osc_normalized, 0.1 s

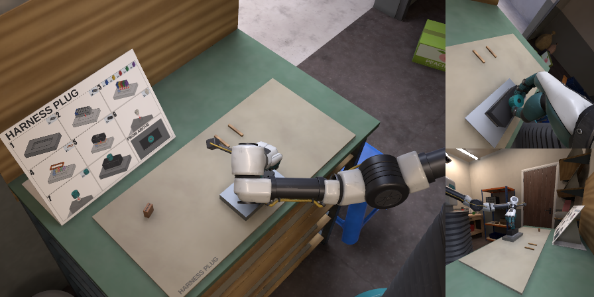R 577 -240 108, 0 0 -100, -39 -92 0, 22, tips 14 26 124, 24 63 126, 7 64 125, -10 43 56, -22 42 51. Base. Camera 607 535 1247, 5 -59 -80, -100 -9 1

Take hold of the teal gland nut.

[0.000, 0.000, 0.000, 0.005, 0.002, 0.100, 0.57, -0.006, -0.039, 0.006, 0.001, 0.025, 0.006, 0.000, 0.012, 0.005, 0.000, 0.000, 0.000, 0.000, 0.000, 0.000, 0.000, 0.000, 0.000]
